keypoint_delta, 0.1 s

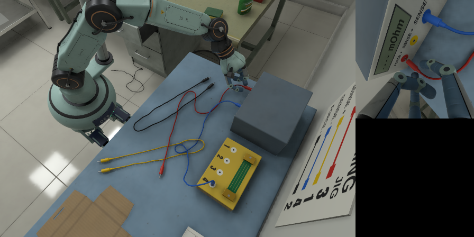R 219 697 531, 52 78 -35, -62 62 47, 29, tips 0 28 102, 17 10 147, -17 10 147. Base. Camera 744, -6 87 49, 100 6 0

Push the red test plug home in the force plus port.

R491506506505494501512492494t500500501i500500500m500500500 B500500500
